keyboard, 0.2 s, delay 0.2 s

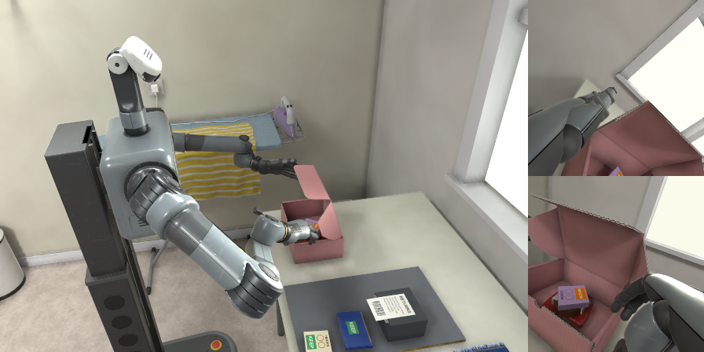R 61 895 1026, 1 91 42, 93 -16 33, 55, tips 17 11 124, 27 82 124, 6 82 125, -16 82 121. L 38 846 1322, 39 14 -91, -91 -12 -41, 28, tips 59 -103 74, 33 -142 97, 6 -153 102, -22 -142 100. Base. Camera 1034, -3 53 85, 100 5 0

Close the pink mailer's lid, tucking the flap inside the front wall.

R> d32 r24 s10 i3 l4 L> s2
